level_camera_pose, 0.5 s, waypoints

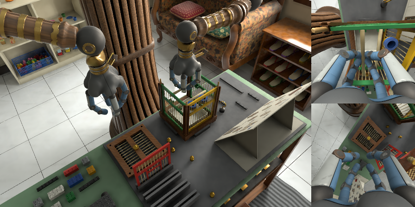R -208 633 580, 0 100 0, 51 0 -86, 37, tips 0 -28 179, 28 0 179, 0 28 179, -28 0 179. L 79 753 797, -1 100 -1, 98 1 -19, 14, tips 0 18 178, 17 -2 177, 2 -16 178, -17 2 177. Base. Camera 973, -5 73 68, 100 7 0
R448658395500600500551500414037t500500500i500500500m500500500r500500500 L520688449499600499598501481014t500500500i500500500m500500500r500500500 B500500500

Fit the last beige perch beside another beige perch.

Ri501500500 L520696449499600499598501481000t500493496i493508496m492508495r509493495
